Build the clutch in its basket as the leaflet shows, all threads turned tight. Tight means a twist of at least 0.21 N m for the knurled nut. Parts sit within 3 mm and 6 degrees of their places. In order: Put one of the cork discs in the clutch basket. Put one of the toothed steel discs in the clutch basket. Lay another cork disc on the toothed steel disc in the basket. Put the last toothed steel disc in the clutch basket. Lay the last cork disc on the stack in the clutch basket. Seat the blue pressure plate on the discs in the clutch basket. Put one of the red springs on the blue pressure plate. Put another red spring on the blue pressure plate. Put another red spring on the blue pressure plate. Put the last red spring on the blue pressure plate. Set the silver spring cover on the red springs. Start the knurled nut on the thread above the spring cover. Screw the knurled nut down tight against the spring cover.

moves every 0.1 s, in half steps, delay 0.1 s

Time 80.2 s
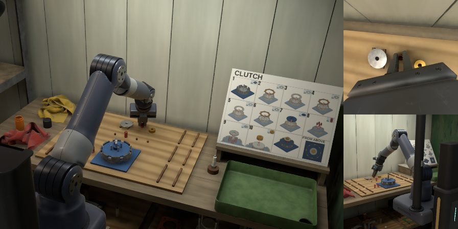C529 R477723638496590544600500510013e453623547

R487436470500498500500
R475440445500490500500
R465454422500482500500
R460464406500478500500
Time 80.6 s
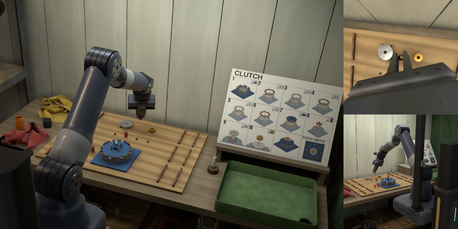C529 R473712629493590544599500515013e450612536

R458470402500478500500
R456470401499480502500
R455468398497480501500
R455468398498478499500
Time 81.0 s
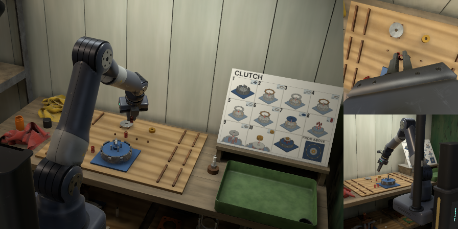C529 R463705606486590542595500532013e444601520

R456472401500478500500
R459482405499480502500
R465496417497484501500
R476518444498490499500
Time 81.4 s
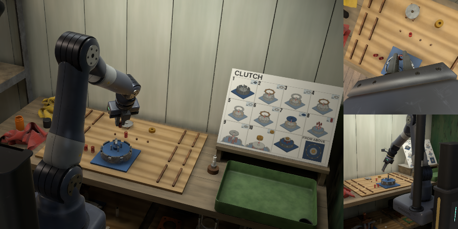C529 R455701588480590540590500544013e438594504

R487536470
R495542488499498502500
R500538496
R501524498
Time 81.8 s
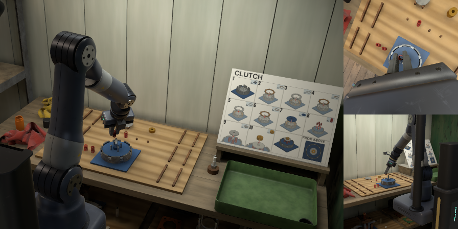C529 R453708582479590539588501547013e439595507

hold
hold
hold
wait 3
R500506500
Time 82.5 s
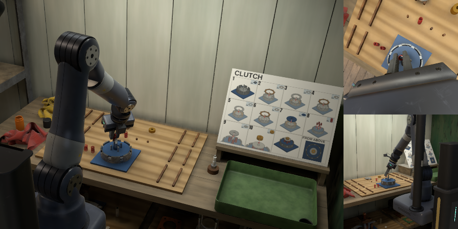C529 R453710582479590539588501547013e440595507

R499514502
R499522502
R500524500
R501524498
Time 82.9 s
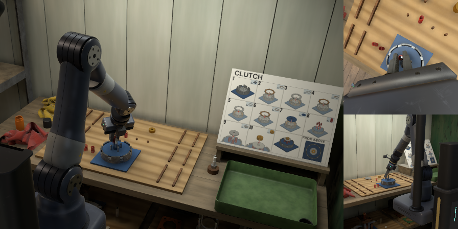C529 R452714582479590539588501547013e441597511

R501520498
R501512498
hold
hold
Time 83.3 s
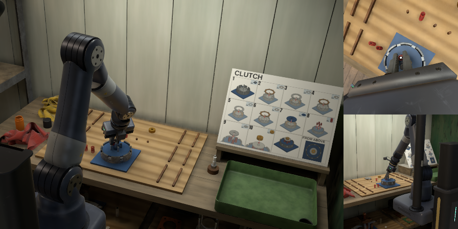C529 R453717582479590539588501547013e442598513

R499500497500500500505
hold
hold
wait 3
R500480500
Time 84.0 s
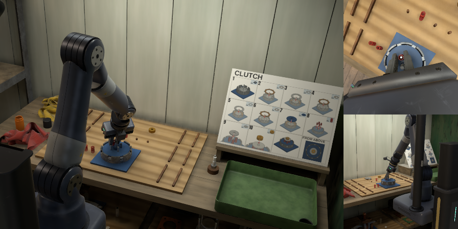C529 R452717582479590539588501547018e442598513

R500458500
R498438499
R494432499500498500500
R478448499499486497500
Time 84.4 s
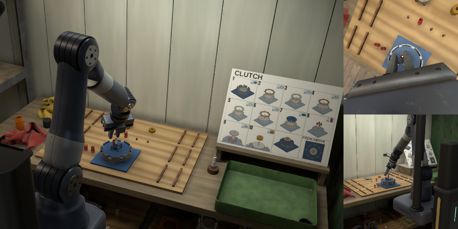C529 R451704582478590538588500548018e438594504

R462474498497474496510
R451496498496466495500
R446510498496464495500
R449520497496464495500
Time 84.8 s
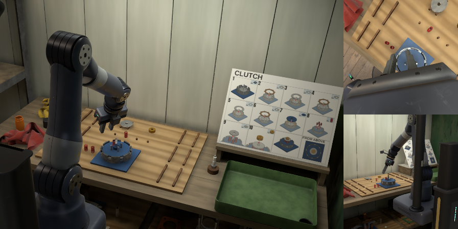C529 R442703582474591531575499566028e435594504

R456530497495466497500
R467548498496476498500
R479562497498488499500
R488558498
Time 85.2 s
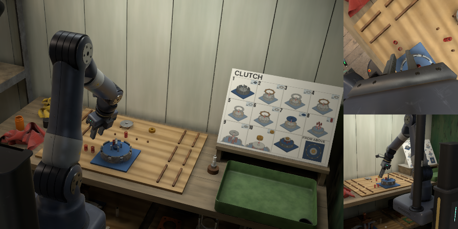C529 R434715581471593523562500579028e436597512

R494544499500498500500
R498524499
hold
hold
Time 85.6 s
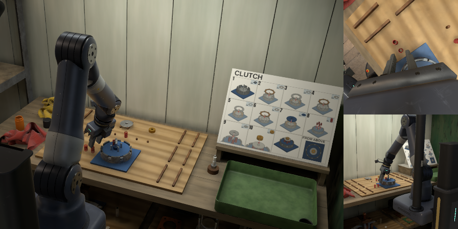C529 R434719581471593523561500579028e437599517

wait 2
R494506503500508500500
R488514509500516500500
R488522509500516500500
R493524505500510500500
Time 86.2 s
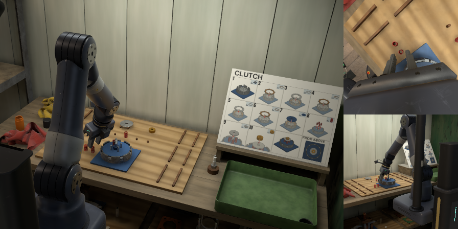C529 R432721583473593525567500574028e436599519

R496524503500506500500
R500522500
R501518498
R501510498
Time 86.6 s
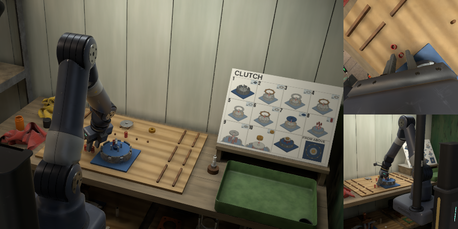C529 R431727583474593526570500572028e437601523

R500504500
hold
hold
R501498498502500501482
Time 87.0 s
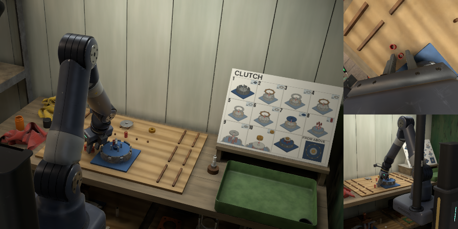C529 R431728583474593526570500572028e437602524

hold
hold
hold
hold
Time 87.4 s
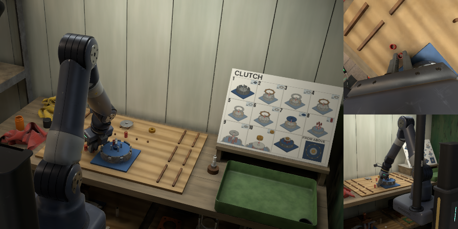C529 R431728583473593527570500572013e437602524

hold
R501480498
R501458498
R501428498
R506410497
R525410488500506500500
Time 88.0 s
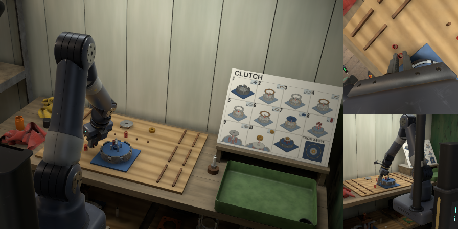C529 R431717583473593527570500572013e435597513

R545428479499516502500
R569448469499524502500
R586466463500530500500
R590482460501530498500
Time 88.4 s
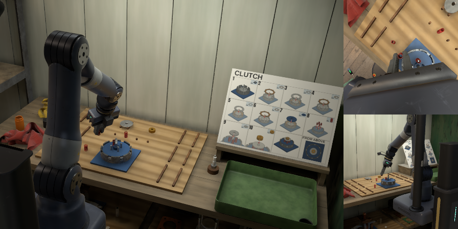C529 R443703578476592530579500562013e434593500

R579496463501526498500
R555518475498518499500
R530536487498510499500
R512544495
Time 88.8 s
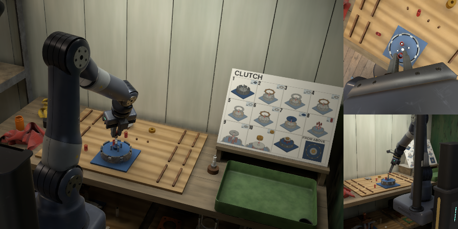C529 R457704572482593533588500548013e437593499

R504540497
R501524498
hold
hold
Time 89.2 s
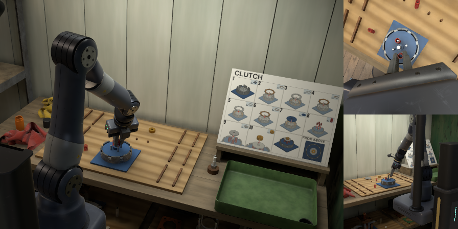C529 R458710572482593533588500547013e439594502

hold
R500500500
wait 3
R500504500
R499512502
R499520502
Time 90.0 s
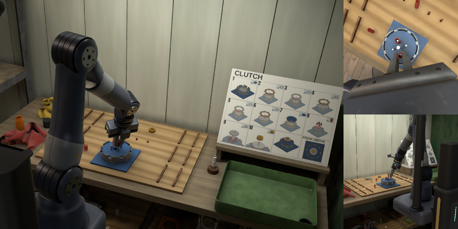C529 R458711572483593533588500547013e440594503

R500526500
R501524498
R501520498
R500512500
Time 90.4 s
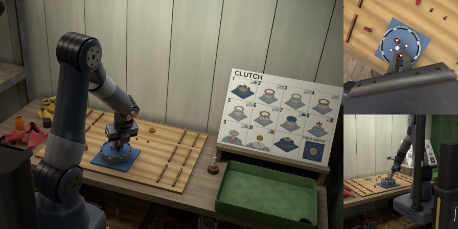C529 R458716572482593533588500547013e442596507

hold
hold
R500500500500502500510
R500500500500502500505
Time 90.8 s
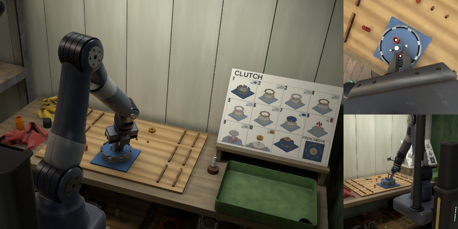C529 R458717572483593533588500547014e442596508

R501500498500500500500
hold
hold
hold
R500480500
